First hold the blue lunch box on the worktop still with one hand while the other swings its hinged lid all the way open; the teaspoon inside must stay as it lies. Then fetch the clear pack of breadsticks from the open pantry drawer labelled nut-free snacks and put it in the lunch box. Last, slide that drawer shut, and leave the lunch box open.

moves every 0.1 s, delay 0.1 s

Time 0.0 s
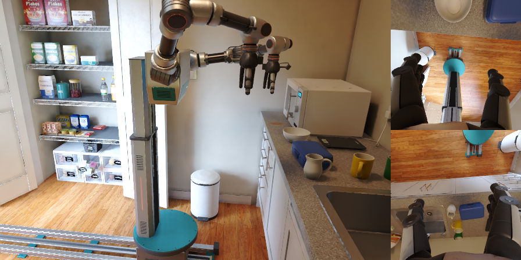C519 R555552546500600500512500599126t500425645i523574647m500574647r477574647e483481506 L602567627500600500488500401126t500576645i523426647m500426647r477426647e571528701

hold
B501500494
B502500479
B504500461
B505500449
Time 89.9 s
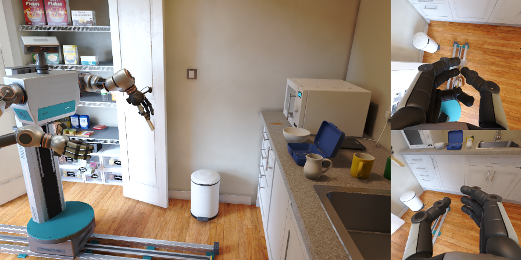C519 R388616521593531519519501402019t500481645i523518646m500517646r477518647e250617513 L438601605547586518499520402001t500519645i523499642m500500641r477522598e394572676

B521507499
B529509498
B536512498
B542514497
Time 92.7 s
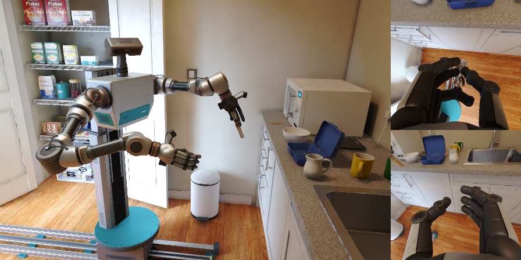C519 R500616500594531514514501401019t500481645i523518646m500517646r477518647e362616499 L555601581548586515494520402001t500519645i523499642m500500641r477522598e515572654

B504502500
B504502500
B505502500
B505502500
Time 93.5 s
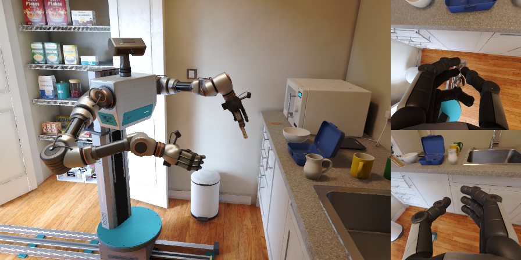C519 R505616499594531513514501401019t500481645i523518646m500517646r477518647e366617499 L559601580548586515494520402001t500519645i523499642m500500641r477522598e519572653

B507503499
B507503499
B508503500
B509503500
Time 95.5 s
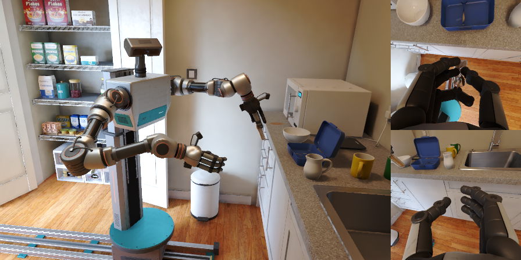C519 R525616496594531512513501401019t500481645i523518646m500517646r477518647e386617496 L580601576548586515493520402001t500519645i523499642m500500641r477522598e541572650

B509503500
B509503499
B509504499
B509504499
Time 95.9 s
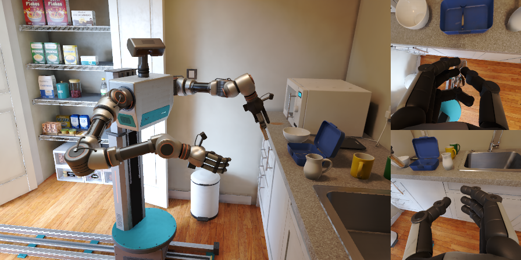C519 R529617495594531512513501401019t500481645i523518646m500517646r477518647e390617496 L585601575548586515493520402001t500519645i523499642m500500641r477522598e545572649

B508503500
B507503500
B507503499
B507503499
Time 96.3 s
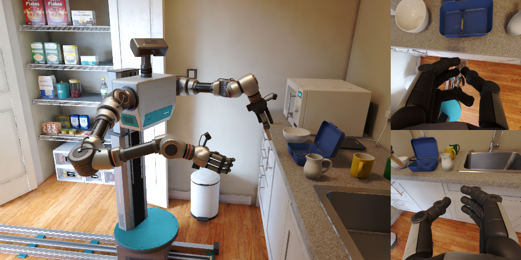C519 R533616494594531512513501401019t500481645i523518646m500517646r477518647e394617495 L588601574548586514493520402001t500519645i523499642m500500641r477522598e549572648

B507503500
B506502500
B506502500
B505502499
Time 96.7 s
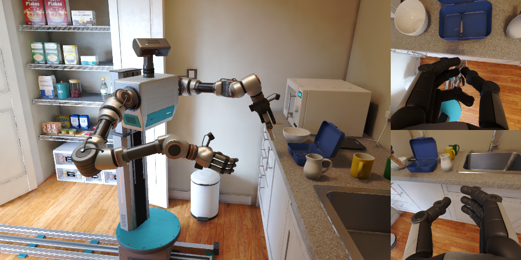C519 R536617494594531512512501401019t500481645i523518646m500517646r477518647e397617495 L591601574548586514492520402001t500519645i523499642m500500641r477522598e552572648

B504502499
B504502500
B504501500
B503501500
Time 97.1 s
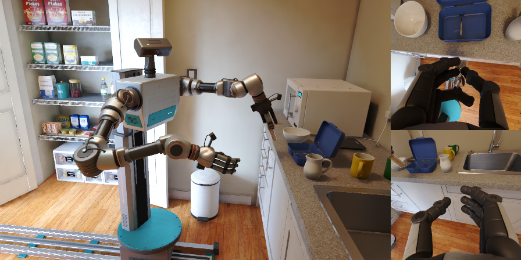C519 R537616494594531512512501401019t500481645i523518646m500517646r477518647e399617495 L593601573548586514492520402001t500519645i523499642m500500641r477522598e554572647

B502501500
B502501500
hold
hold
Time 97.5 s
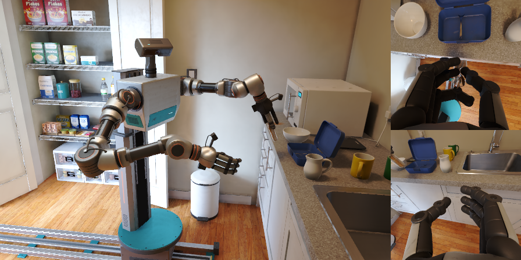C519 R538616493594531512512501401019t500481645i523518646m500517646r477518647e400617495 L594601573548586514492520402001t500519645i523499642m500500641r477522598e555572647

B504501500
B516506499
B530513498
B541517497
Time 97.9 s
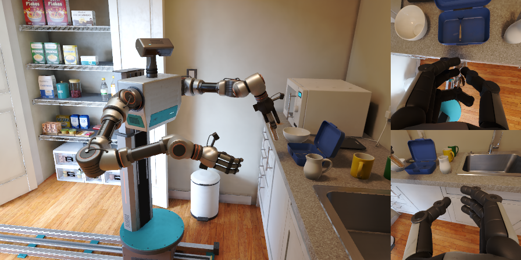C519 R541616492595531512512501401019t500481645i523518646m500517646r477518647e403617494 L597600572549586514492520402001t500519645i523499642m500500641r477522598e558572646

B544518497
B539517497
B527511498
B511504499
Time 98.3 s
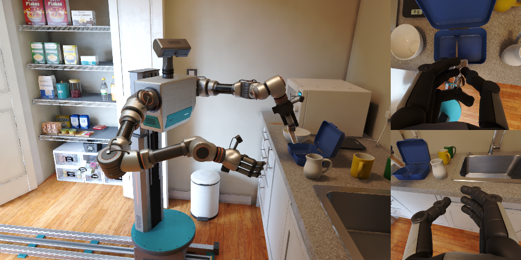C519 R562617489594532511511501401019t500481645i523518646m500517646r477518647e421617492 L619602568548587514491520403001t500519645i523499642m500500641r477522598e578572643

hold
hold
hold
hold
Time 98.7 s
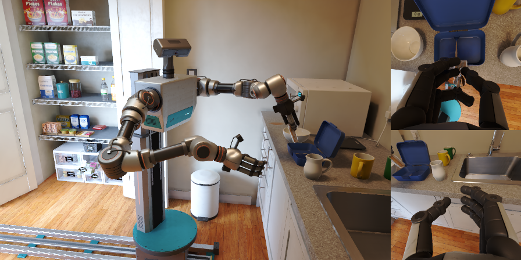C519 R561616489594531511511501401019t500481645i523518646m500517646r477518647e423616492 L618601568549586514491520402001t500519645i523499642m500500641r477522598e581572642

hold
hold
hold
hold
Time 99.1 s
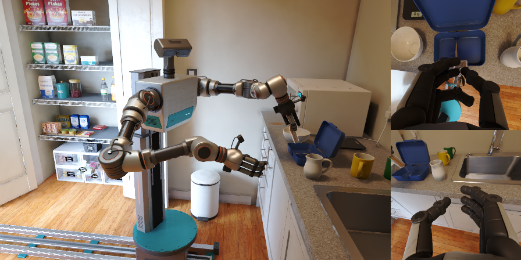C519 R562616489594531511511501401019t500481645i523518646m500517646r477518647e423617492 L619601568548586514491520403001t500519645i523499642m500500641r477522598e581572642

hold
hold
hold
hold
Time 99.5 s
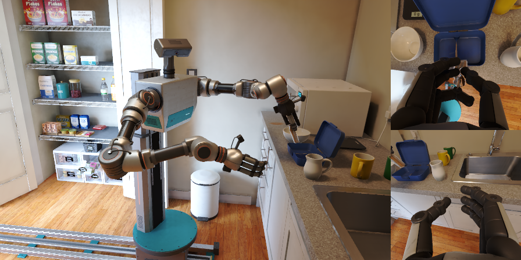C519 R562617489594531511511501401019t500481645i523518646m500517646r477518647e423617492 L619601568548586514491520403001t500519645i523499642m500500641r477522598e581572642

hold
hold
hold
hold
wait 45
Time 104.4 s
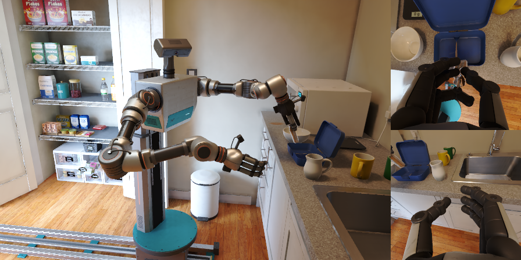C519 R562616489594531511511501401019t500481645i523518646m500517646r477518647e423617492 L619601568548586514491520403001t500519645i523499642m500500641r477522598e581572642

hold
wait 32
L514506497498500500500
L528512494497501500500
L532515493496501501500
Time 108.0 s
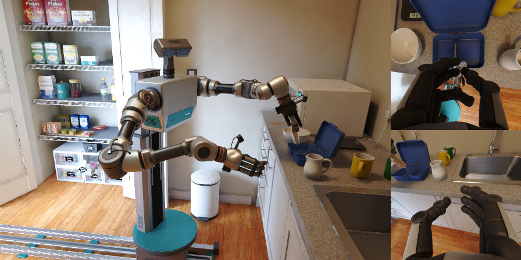C519 R562616489594531511511501401019t500481645i523518646m500517646r477518647e423617492 L623603567548587512491519402001t500519645i523499642m500500641r477522598e580573642

L532515492495501500500
L532514492495501500500
L530514493496501500500
L522515494497501499500
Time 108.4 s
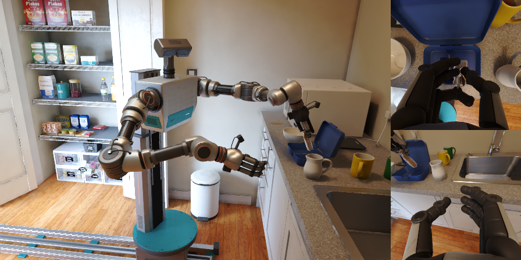C519 R562616489594531511511501401019t500481645i523518646m500517646r477518647e423617492 L637609564547588506490513401001t500519645i523499642m500500641r477522598e578575639

L514516497
L507516498e500505499
L504516499
L503515500
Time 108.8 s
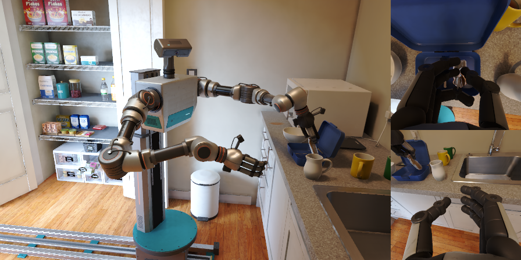C519 R562617489594531511511501401019t500481645i523518646m500517646r477518647e423617492 L642616562548588505489511401001t500519645i523499642m500500641r477522598e576578636

L502515500
L500514501499500499500
L497513501499500498500
L492510500500501497500
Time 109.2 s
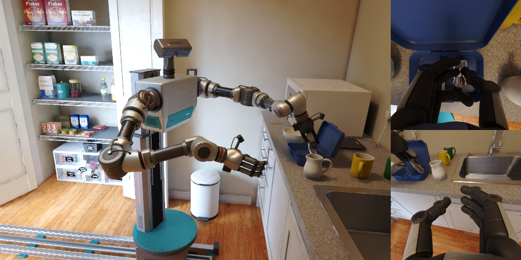C519 R562616489594531511511501401019t500481645i523518646m500517646r477518647e423617492 L643623563549587504490510401001t500519645i523499642m500500641r477522598e577581637

L489507501500501496500
L487506501499500496500
L488506501499500496500
L490508501500501496500
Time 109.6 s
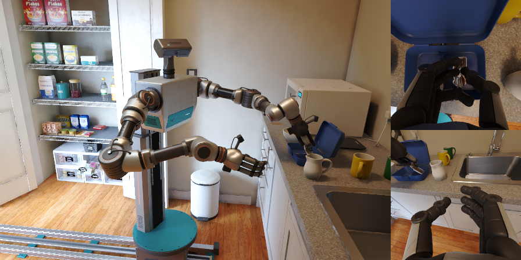C519 R562616489594531511511501401019t500481645i523518646m500517646r477518647e423617492 L638626563554584503489510401001t500519645i523499642m500500641r477522598e580586642

L492510501500500497500
L494510500500500497500e500512502
L494510500500500497500e498517502
L494510500500500498500e497518502
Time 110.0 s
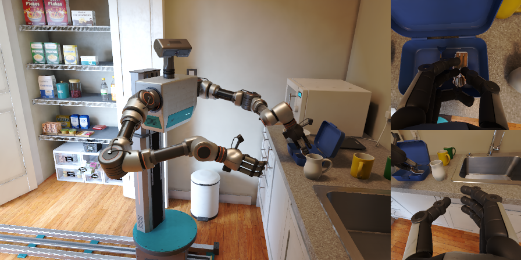C519 R562616489594531511511501401019t500481645i523518646m500517646r477518647e423617492 L635630563559581503489511401001t500519645i523499642m500500641r477522598e581590645

L494509501500501498500e498518502
L496505501500500498500
hold
hold
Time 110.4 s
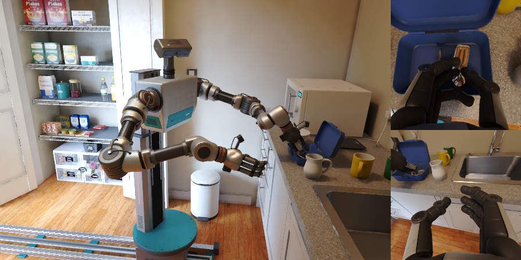C519 R562616489594531511511501401019t500481645i523518646m500517646r477518647e423617492 L633633563561579502490511401001t500519645i523499642m500500641r477522598e580597645

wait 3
Lt500502499i500498501m500498501
Li500497502m500497502
hold
Lt500503500i500497501m500497501
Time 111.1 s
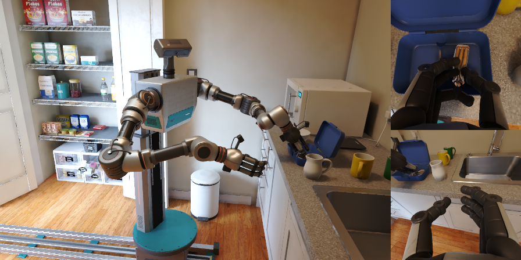C519 R562616489594531511511501401019t500481645i523518646m500517646r477518647e423617492 L633633563561579502490511401003t500520645i523498642m500499641r477522598e580597645

Lt500504501m500497502
Li500498500m500497501
Lt500504501i500497501m500497502
Lt500503500m500498501
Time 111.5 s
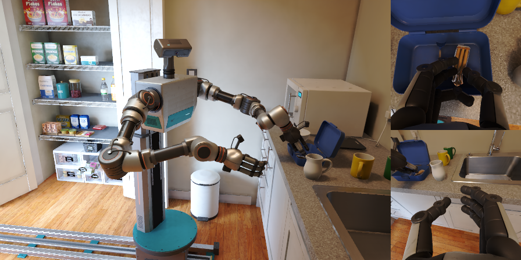C519 R562616489594531511511501401019t500481645i523518646m500517646r477518647e423617492 L633633563561579502490511401009t500523645i523495643m500496643r477522598e580597645

Lt500503500i500497501m500498501
Lt500503500i500497501m500498500
Lt500503500
Lt500503500i500497501m500498500
Lt500503500
Lt500508500i500487502m500486502
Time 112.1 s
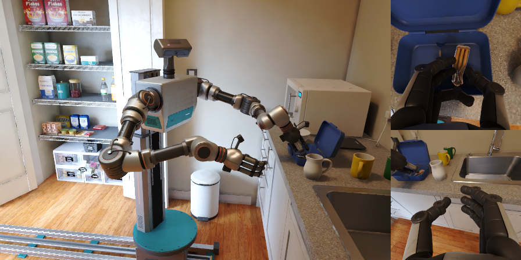C519 R562616489594531511511501401019t500481645i523518646m500517646r477518647e423617492 L633633563561579502490511401018t500528645i523491645m500492644r477522598e580597645

Li500487502
Li500487502m500486502
Li500487501m500486502
Li500487500m500486501
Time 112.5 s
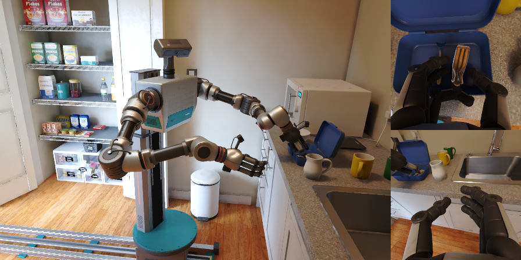C519 R562616489594531511511501401019t500481645i523518646m500517646r477518647e423617492 L633633563561579502490511401038t500534645i523478647m500479646r477522598e580597645

Li500487500m500486500
Li500490499m500490499
hold
hold
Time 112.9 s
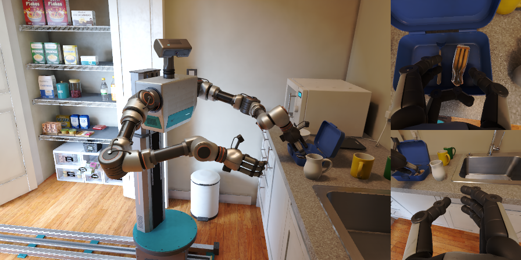C519 R562616489594531511511501401019t500481645i523518646m500517646r477518647e423617492 L633633563561579502490511401053t500535645i523464647m500464647r477522598e580597645

Li500499500
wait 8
R500499508500502500500 L498490500e499500499
R500497515500503500500 L496480500e498501498
R500495518500504500500 L495476500e499496498
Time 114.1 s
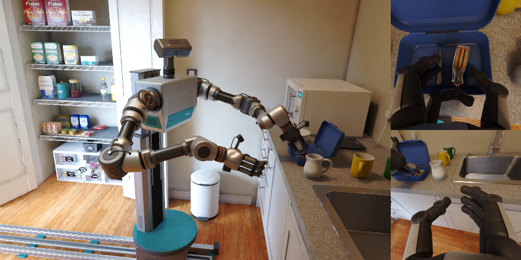C519 R562617490594531510510501401019t500481645i523518646m500517646r477518647e424618492 L632631563561579502490511401055t500535645i523462646m500463646r477522598e580597645

R501496518500504500500 L494476501500500500500e501492499
R501495517500504500500 L491475503
R501496517500504500500 L487474506
R501496518500504500500 L477470511
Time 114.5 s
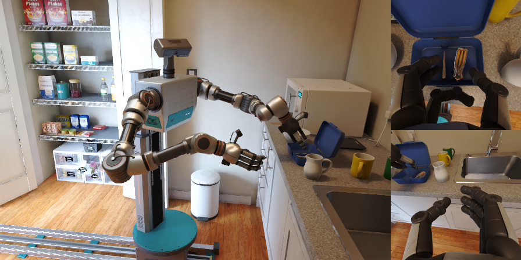C519 R562614498595532504504501400019t500481645i523518646m500517646r477518647e426624496 L629620564561579502489510401055t500535645i523462646m500463646r477522598e581594645

R500496518500504500500 L468467517
R500496517500504500500 L469472518e503502506
R500496516500504500500 L482485510e500503501
R501498509 Le499502499
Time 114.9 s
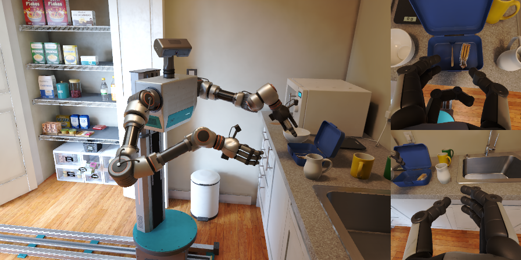C519 R562612505595532498498501400019t500481645i523518646m500517646r477518647e430631499 L617607570561579501489510401055t500535645i523462646m500463646r477522598e583594648

hold
R501500500 L500500499
hold
hold
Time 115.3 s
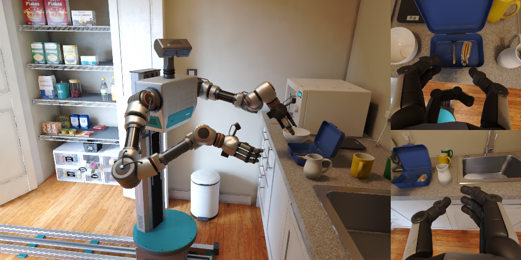C519 R562612508595532496496501400019t500481645i523518646m500517646r477518647e432633501 L616606571561579502489511401055t500535645i523462646m500463646r477522598e582594648

hold
R501501500
hold
R501500501
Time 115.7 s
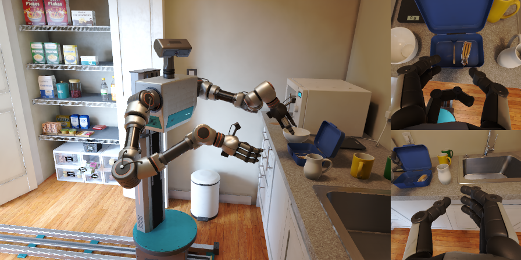C519 R562612508595532496496501400019t500481645i523518646m500517646r477518647e432633501 L616606571561579502490511401055t500535645i523462646m500463646r477522598e582594648

hold
hold
hold
R500499507499502500500 L496500508500506496500
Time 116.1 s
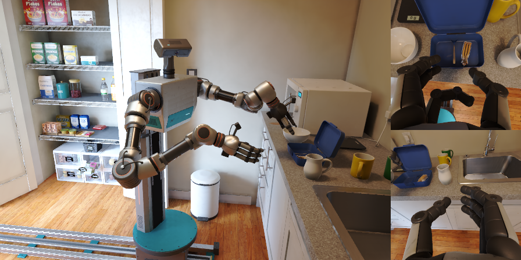C519 R563612508595532496496501400019t500481645i523518646m500517646r477518647e433633501 L616606571561579502490511401055t500535645i523462646m500463646r477522598e582594648

R500497514499504500500 L491500517500512492500
R500495519500504500500 L490501521499513490500
R500495519500504500500 L490501520499513490500
R500496517500504500500 L490501519500513490500
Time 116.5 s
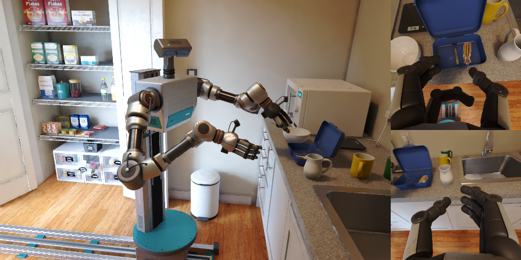C519 R563610514594532491491501400019t500481645i523518646m500517646r477518647e436637504 L613606577570571490475512404055t500535645i523462646m500463646r477522598e586598658

R501496516500504501500 L490501519501513490500e508504534
R501496517500504501500 L490501519501513491500e507502534
R500496518500504500500 L490501520500513491500e506503537
R500496517499504500500 L491501520500513491500
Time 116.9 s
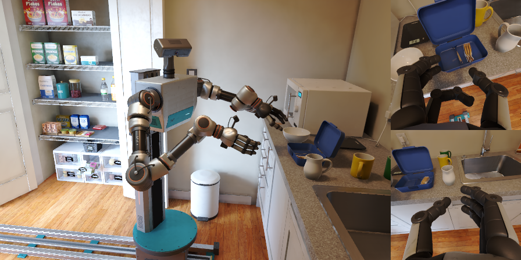C519 R563609521594532486485500401019t500481645i523518646m500517646r477518647e443641508 L608606585576560476458517411055t500535645i523462646m500463646r477522598e589601673

R501496517499504500500 L491500519500513490500
R501496517500505500500e519505509 L490500518500513490500
R500496517500505501500e519504509 L490501519500513491500
R500496517500504501500e520504511 L491501519499513491500e495509540
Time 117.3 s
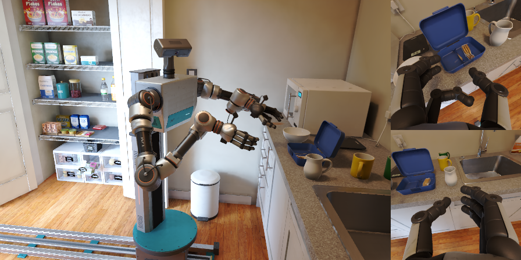C519 R563607529592532479478500402019t500481645i523518646m500517646r477518647e451645512 L604606594578548460444525421055t500535645i523462646m500463646r477522598e590602689

R501497516500503500500e518505511 L491501518499513491500e492515538
R501498510500502500500e512503507 L495500511500508494500e494511523
L499500503
hold
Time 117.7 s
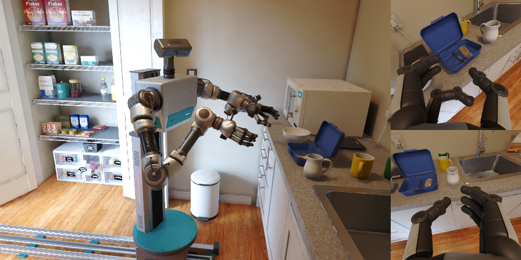C519 R563606535591532475474499403019t500481645i523518646m500517646r477518647e458646516 L601606600576540448436531430055t500535645i523462646m500463646r477522598e588606704

hold
hold
B497499501
B491496502
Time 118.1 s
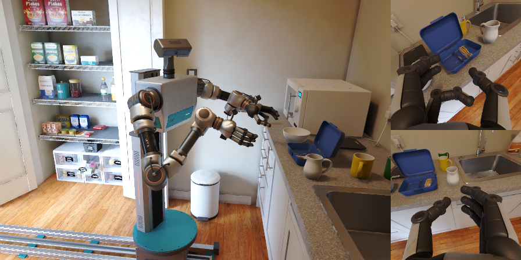C519 R563606534591533475474500403019t500481645i523518646m500517646r477518647e458646517 L601606600576540449436531430055t500535645i523462646m500463646r477522598e588607704

B485493503
B478491504
B472489505
B467486507
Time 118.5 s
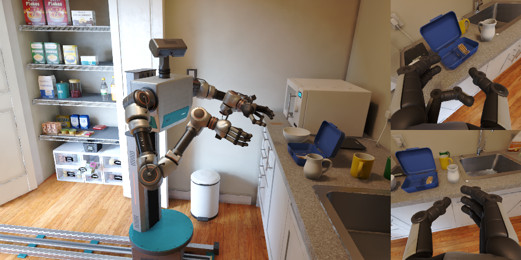C519 R556606536591533476475500403019t500481645i523518646m500517646r477518647e453646517 L593606602576540449437531429055t500535645i523462646m500463646r477522598e581607706

B463484508
B457483509
B452482509
B448480510
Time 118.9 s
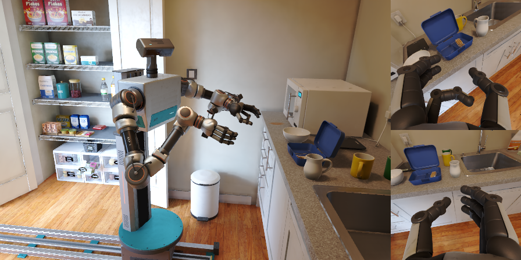C519 R540606541592533479478500403019t500481645i523518646m500517646r477518647e438646520 L575606608578540451439531427055t500535645i523462646m500463646r477522598e561607712

B444479511
B441478512
B438477512
B435478513
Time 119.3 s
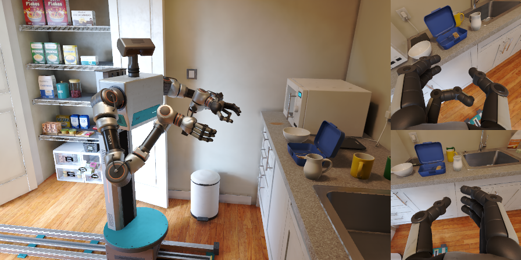C519 R516606549593533482481500402019t500481645i523518646m500517646r477518647e416646523 L549606616579540454441531425055t500535645i523462646m500463646r477522598e533607719

B434478513
B433478513
B432479513
B432479513
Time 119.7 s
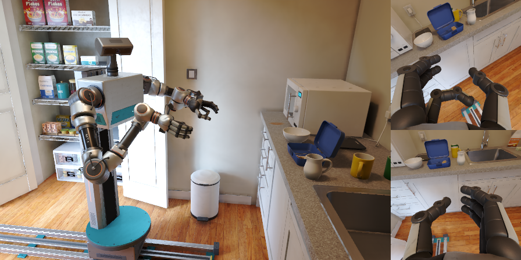C519 R489606557593533486485500401019t500481645i523518646m500517646r477518647e391646528 L519606627581540457444531423055t500535645i523462646m500463646r477522598e499607728

B433480513
B434482513
B436483512
B438484512
